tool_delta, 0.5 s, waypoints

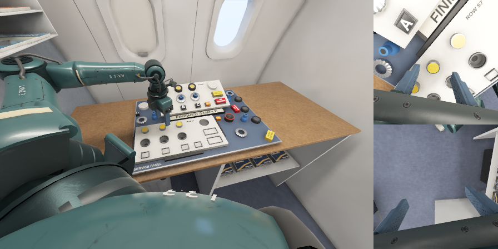R 482 272 -164, 1 100 1, -37 0 93, 110. L -105 374 409, 0 100 -1, 66 0 -75, 60. Base. Head 36 45. Camera 473, 0 71 71, 100 0 0

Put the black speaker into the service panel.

R500500500 L671589490499500517500 B500500500
